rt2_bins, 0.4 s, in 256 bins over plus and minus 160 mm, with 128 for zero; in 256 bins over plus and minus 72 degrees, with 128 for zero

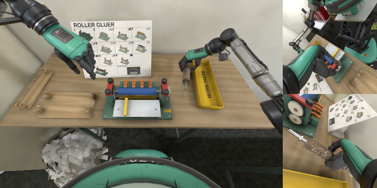R 580 -260 861, 0 1 -100, 29 96 1, 30, tips 15 24 124, 24 69 125, 6 69 125, -10 41 58, -21 41 52. L 378 192 1035, 0 0 -100, 39 92 0, 32, tips 15 -14 124, 15 -79 125, 6 -44 74, -10 -40 66, -21 -39 59. Base. Head 0 50. Camera 123 1 1298, 55 0 -84, 0 -100 0

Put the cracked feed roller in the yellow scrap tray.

0 112 57 124 128 130 141 218 128 128 128 128 128 128 128 128 128 128 128 128 128 128 128 128 128 128 128 128 128 169 128 128 128 128 128 128 128 128 128 128 128 128 128 128 128 128 128 128 128 128
